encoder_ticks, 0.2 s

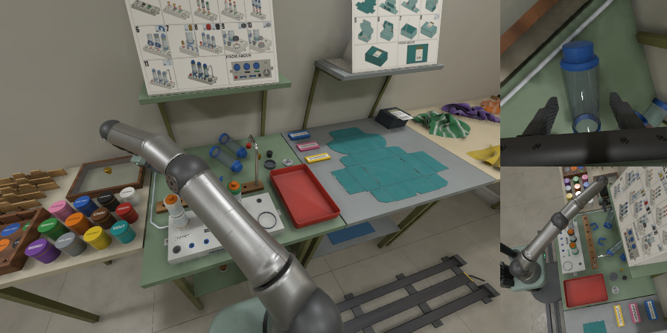R joints -28 62 18 39 -43 87 -14, 679 312 66, 22 -40 -89, 78 -47 41, 72. Torso joints 447. Base. Camera 12 127 603, 70 -20 -69, -28 -96 0
1724,2751,2250,2489,1564,3034,1891,72,447,0,0,2048

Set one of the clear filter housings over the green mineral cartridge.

1738,2754,2246,2521,1564,2998,1900,72,447,0,0,2048
